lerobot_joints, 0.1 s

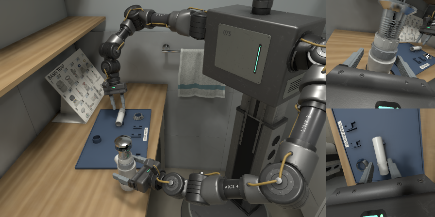R joints 94 75 -124 101 -49 11 -117, 413 -475 80, 7 33 -94, 80 -58 -14, 40. L joints 51 20 -94 76 13 11 -123, 587 -71 93, 39 -91 -12, -92 -39 0, 92. Torso joints 811. Base. Camera 815 502 729, -48 -69 -54, -81 58 -2
{"right_j1.pos": 94.2, "right_j2.pos": 75.0, "right_j3.pos": -123.7, "right_j4.pos": 101.2, "right_j5.pos": -49.0, "right_j6.pos": 11.1, "right_j7.pos": -117.1, "right_grip.pos": 36, "left_j1.pos": 51.1, "left_j2.pos": 19.7, "left_j3.pos": -94.0, "left_j4.pos": 75.9, "left_j5.pos": 13.0, "left_j6.pos": 10.8, "left_j7.pos": -123.0, "left_grip.pos": 83, "t1.pos": 811.2, "forward.pos": 0.0, "left.pos": 0.0, "turn_left.pos": 0.0}

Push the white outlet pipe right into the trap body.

{"right_j1.pos": 93.7, "right_j2.pos": 74.8, "right_j3.pos": -123.7, "right_j4.pos": 101.0, "right_j5.pos": -48.4, "right_j6.pos": 11.0, "right_j7.pos": -116.9, "right_grip.pos": 36, "left_j1.pos": 51.1, "left_j2.pos": 19.7, "left_j3.pos": -94.1, "left_j4.pos": 76.0, "left_j5.pos": 13.0, "left_j6.pos": 10.7, "left_j7.pos": -123.1, "left_grip.pos": 83, "t1.pos": 811.2, "forward.pos": 0.0, "left.pos": 0.0, "turn_left.pos": 0.0}
